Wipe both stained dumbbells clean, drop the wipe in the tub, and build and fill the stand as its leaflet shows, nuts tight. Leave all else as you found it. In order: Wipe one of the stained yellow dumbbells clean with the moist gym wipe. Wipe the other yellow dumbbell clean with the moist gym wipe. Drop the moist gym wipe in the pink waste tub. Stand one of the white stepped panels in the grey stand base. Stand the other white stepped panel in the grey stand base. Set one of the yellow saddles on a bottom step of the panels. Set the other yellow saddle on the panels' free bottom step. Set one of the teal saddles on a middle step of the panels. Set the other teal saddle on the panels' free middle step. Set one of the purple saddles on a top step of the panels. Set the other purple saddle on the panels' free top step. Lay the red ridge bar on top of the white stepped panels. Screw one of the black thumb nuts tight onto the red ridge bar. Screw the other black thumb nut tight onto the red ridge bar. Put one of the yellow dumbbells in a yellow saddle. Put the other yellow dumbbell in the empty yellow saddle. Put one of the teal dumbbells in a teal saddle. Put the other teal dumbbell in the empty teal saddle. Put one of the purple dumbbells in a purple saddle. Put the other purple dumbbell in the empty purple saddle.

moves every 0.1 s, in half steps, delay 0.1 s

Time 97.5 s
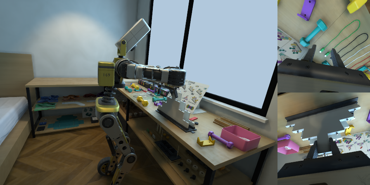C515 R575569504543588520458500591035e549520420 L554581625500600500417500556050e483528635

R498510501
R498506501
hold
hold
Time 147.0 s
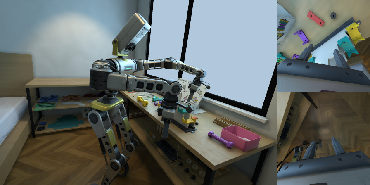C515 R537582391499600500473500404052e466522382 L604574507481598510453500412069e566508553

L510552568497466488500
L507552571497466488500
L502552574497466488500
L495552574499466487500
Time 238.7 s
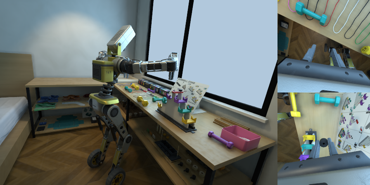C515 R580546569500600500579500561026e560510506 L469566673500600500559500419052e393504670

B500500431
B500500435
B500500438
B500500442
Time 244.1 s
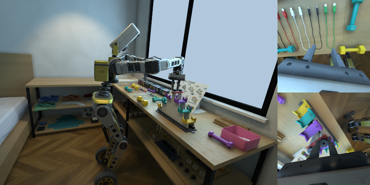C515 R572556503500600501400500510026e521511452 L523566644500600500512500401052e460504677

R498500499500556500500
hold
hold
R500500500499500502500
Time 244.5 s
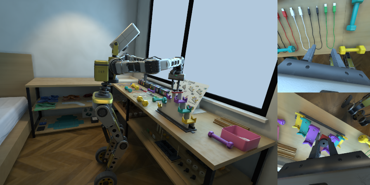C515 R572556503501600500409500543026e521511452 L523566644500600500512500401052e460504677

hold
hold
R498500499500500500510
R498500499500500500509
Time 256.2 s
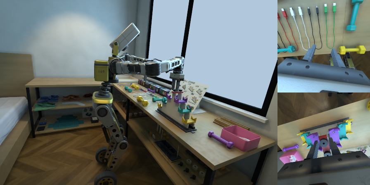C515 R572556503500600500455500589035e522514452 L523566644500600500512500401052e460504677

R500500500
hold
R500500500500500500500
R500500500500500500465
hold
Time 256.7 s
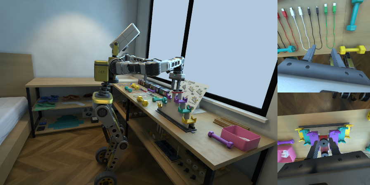C515 R572556503500600500444500583035e522514452 L523566644500600500512500401052e460504677

hold
hold
R500500500500524500500
R500500500500568500500
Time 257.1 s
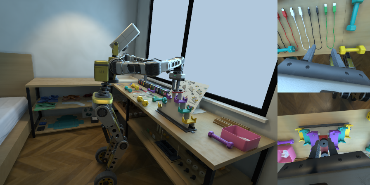C515 R572556503500600500444500583026e522514452 L523566644500600500512500401052e460504677

R500500500500598500500
R500500500500606500500
R500500500500608500500
R500500500500608500500e501492502
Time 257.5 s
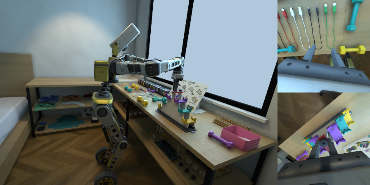C515 R572556503500600500505500600026e522514452 L523566644500600500512500401052e460504677

R501500498500608500500
R501500498500608500500
R501500498500608500500
R501500498500608500500
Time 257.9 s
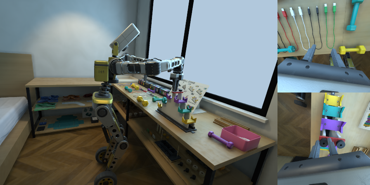C515 R572556503500600500577500564026e522513452 L523566644500600500512500401052e460505677

R501500498500608500500
R499500498500608500500e497492497
R499500498500608500500
R499500498500608500500
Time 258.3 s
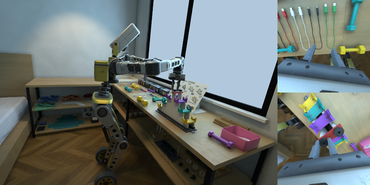C515 R572556503500600500599500487026e522513452 L523566644500600500512500401052e460504677

R501500498499608502500
R501500498499606502500
R498500499500606500500
R498500499500608500500e498492499
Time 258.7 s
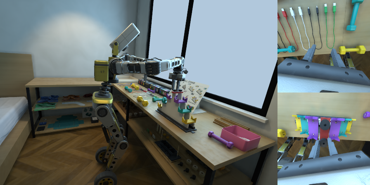C515 R573556503500600500559500419026e522513452 L523566644500600500512500401052e460504677

R498500499500608500500
R500500500499608502500
R500500500499608502500
R498498499500608500500
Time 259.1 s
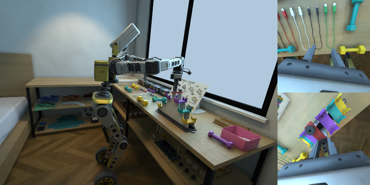C515 R573556503500600500480500402026e522512452 L523566644500600500512500401052e460504677

R498498501500608500500
R499498502500608500500e501494502
R499498502500606500500
R499498502500606500500
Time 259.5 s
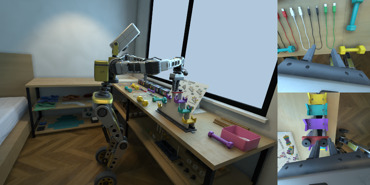C515 R573556502500600500415500448026e522511452 L523566644500600500512500401052e460504677

R499498502500608500500
R499498502500608500500e498492499
R499498502500584500500
R500498500500540500500
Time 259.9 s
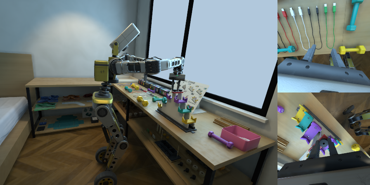C515 R573556503500600500404500527026e522511452 L523566644500600500512500401052e460504677

R500498500
hold
hold
R500498500500500500510
R500498500500500500509
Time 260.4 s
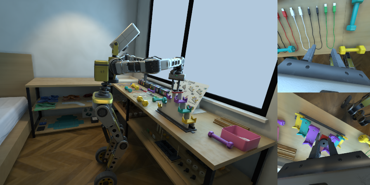C515 R572556503500600500410500543026e522510452 L523566644500600500512500401052e460504677

hold
hold
R500502500500476500500
R498500499500432500500
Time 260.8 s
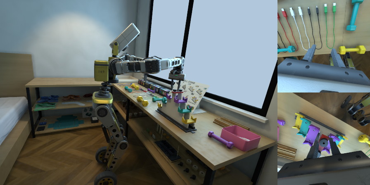C515 R573556503500600500410500544035e522510452 L523566644500600500512500401052e460504677

R498500499500404500500
R500500500500396500500
R500502500500394500500
R500500500500394500500e500500500
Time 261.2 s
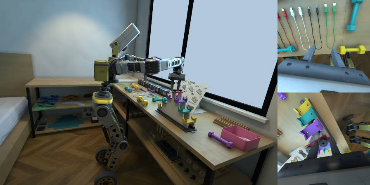C515 R572556503500600500402500481035e522511452 L523566644500600500512500401052e460504677

R500500500500394500500
R502500501500394500500
R500500500500394500500
R500500500500394500500
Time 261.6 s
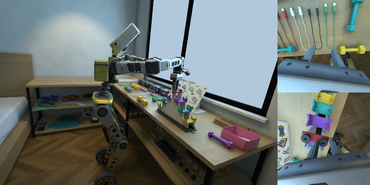C515 R572556503500600500446500416035e522512452 L523566644500600500512500401052e460504677

R500500500500394500500e498494499
R500500500500396500500
R500498500500396500500
R500500500500394500500
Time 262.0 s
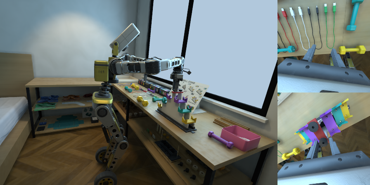C515 R572556503500600500523500403035e522512453 L523566644500600500512500401052e460505677

R500502500502394501500
R500500500502394501500
R501500498500394500500
R501500498500394500500
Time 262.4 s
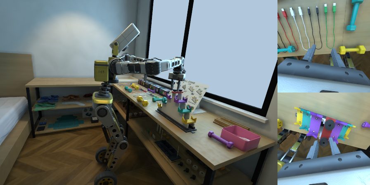C515 R572556503500600500587500450035e522513452 L523566644500600500512500401052e460504677

R500500500500394500500e500496500
R500500500500396500500
R499500502500396500500
R500500500500394500500
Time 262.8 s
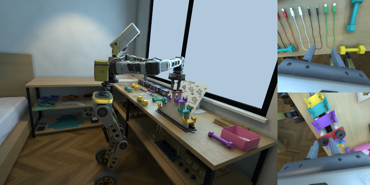C515 R572556503500600500596500528035e522513452 L523566644500600500512500401052e460504677

R500500500500394500500
R500500500500394500500
R500500500500394500500e501496502
R500500500500394500500
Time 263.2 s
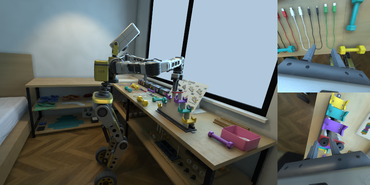C515 R572556503500600500546500589035e522514452 L523566644500600500512500401052e460504677

R500498500500394500500
R500500500500394500500
R500502500500412500500
R500502500500446500500
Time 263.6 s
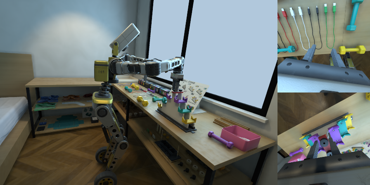C515 R572556503500600500467500595035e522514452 L523566644500600500512500401052e460505677

R500502500500474500500
R500500500500490500500
R500500500
hold
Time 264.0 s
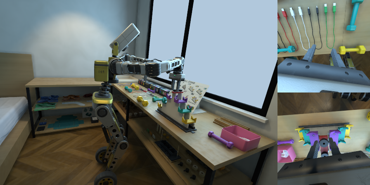C515 R572556503500600500443500582035e522515452 L523566644500600500512500401052e460505677

R500500500500500500465
hold
hold
hold
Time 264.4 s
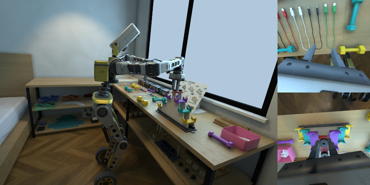C515 R572556503500600500443500582026e522515452 L523566644500600500512500401052e460505677

R500500500500526500500
R500500500500570500500e500494500
R500500500500598500500
R501500498500606500500
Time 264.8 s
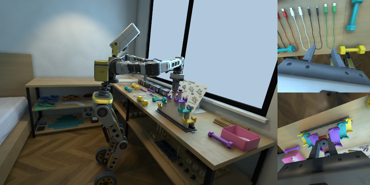C515 R572556503500600500475500597026e522514452 L523566644500600500512500401052e460504677

R501500498500608500500
R501500498500608500500
R501500498500608500500e498492499
R501500498500608500500
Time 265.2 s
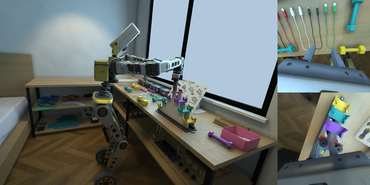C515 R572556503500600500553500585026e522514452 L523566644500600500512500401052e460504677

R501500498500608500500
R501500498500608500500
R501500496500608500500
R499500496500608500500
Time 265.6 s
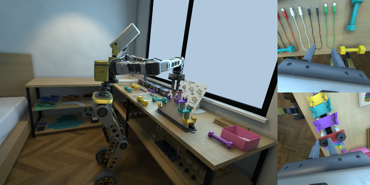C515 R572556503500600500598500519026e522513453 L523566644500600500512500401052e460504677

R499500498500608500500e497494497
R499500498500608500500
R501500498500608500500
R501500498500608500500
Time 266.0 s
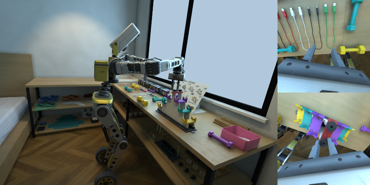C515 R572556503500600500580500440026e522513452 L523566644500600500512500401052e460504677

R501500498500608500500
R498500499500608500500e498492499
R498498499500608500500
R498498499500608500500
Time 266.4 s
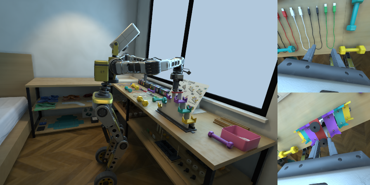C515 R572556503500600500511500401026e522512452 L523566644500600500512500401052e460504677

R500498500499608502500
R499498502499606502500
R499498502500606500500
R498498501500608500500e498490499
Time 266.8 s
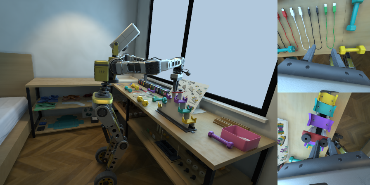C515 R573557503500600500435500424026e522512452 L523566644500600500512500401052e460504677

R498498501500608500500
R498498501500608500500
R499498502500608500500
R499498502500608500500
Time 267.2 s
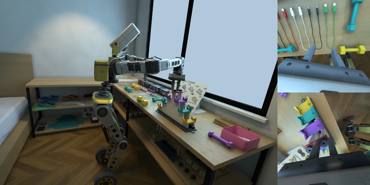C515 R572557502500600500400500497026e522511452 L523566644500600500512500401052e460504677

R499498502500582500500
R499498502500538500500
R500498500500510500500
hold
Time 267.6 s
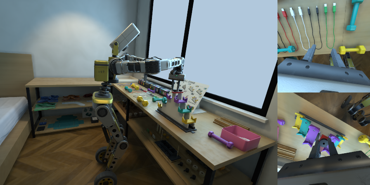C515 R573557503500600500410500543026e522511452 L523566644500600500512500401052e460504677

hold
R500498500500500500510
R500498500500500500509
hold
hold
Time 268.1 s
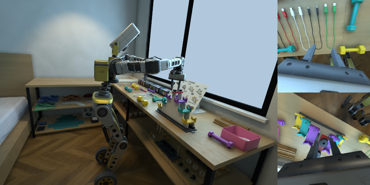C515 R573556503500600500410500544035e522511452 L523566644500600500512500401052e460504677

R500500500500476500500
R500500500500434500500
R498502499500406500500
R500502500500398500500e498494499
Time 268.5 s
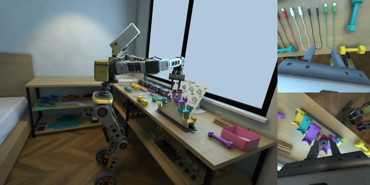C515 R572556503500600500402500521035e522511452 L523566644500600500512500401052e460504677

R500500500500398500500
R500498500500398500500
R500500500500396500500
R500500500500396500500
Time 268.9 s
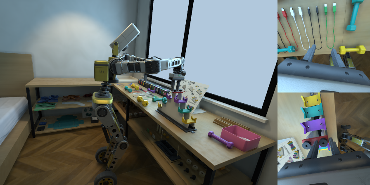C515 R572556503500600500416500446035e522511452 L523566644500600500512500401052e460504677

R500500500501396498500
R500500500501396498500
R500500500500398500500
R500500500500398500500e500498500
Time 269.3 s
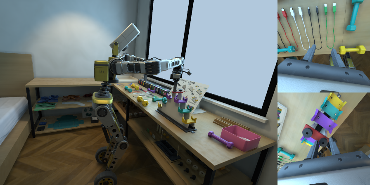C515 R572556503500600500479500402035e522512452 L523566644500600500512500401052e460504677

R500500500500396500500
R500500500500396500500
R500500500500398500500
R500500500500398500500
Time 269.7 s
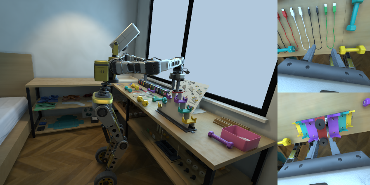C515 R572556503500600500555500416035e522513452 L523566644500600500512500401052e460504677

R500500500500396500500
R500500500500396500500e501496502
R500500500500396500500
R500500500500398500500
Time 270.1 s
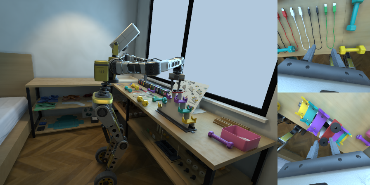C515 R572556503500600500598500480035e522513452 L523566644500600500512500401052e460504677

R500500500500398500500
R500500500500396500500
R500500500500396500500
R500500500500398500500e500496500
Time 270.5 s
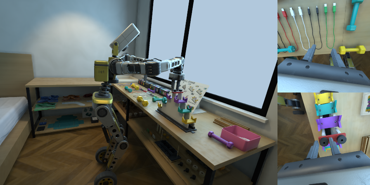C515 R572556503500600500583500556035e522514452 L523566644500600500512500401052e460505677

R500500500500398500500
R500500500500396500500
R500502500500414500500
R500500500500446500500
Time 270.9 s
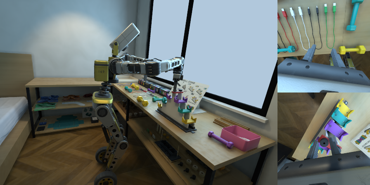C515 R572556503500600500519500598035e522514452 L523566644500600500512500401052e460504677

R500500500500472500500
hold
hold
hold
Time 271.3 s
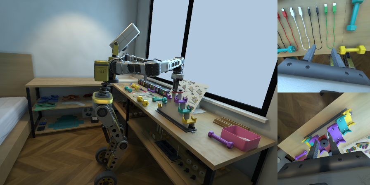C515 R572556503500600500492500600035e522514452 L523566644500600500512500401052e460504677

R500500500500500500465
hold
hold
hold
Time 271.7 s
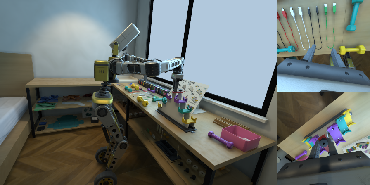C515 R572556503500600500492500600026e522514452 L523566644500600500512500401052e460504677

R500500500500524500500
R500500500500568500500
R500500500500598500500e501494502
R501500498500604500500
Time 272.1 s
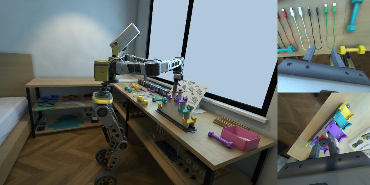C515 R572556503500600500526500597026e522514452 L523566644500600500512500401052e460504677

R501500498500606500500
R501500498500606500500
R501500498500606500500
R501500498500606500500e497494497
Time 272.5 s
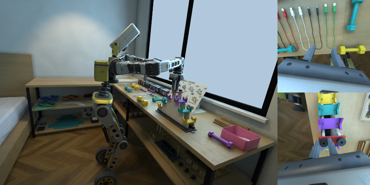C515 R572557503500600500588500548026e522514452 L523566644500600500512500401052e460505677

R499500498500606500500
R499500498500608500500
R499500498500608500500
R501500498499606502500
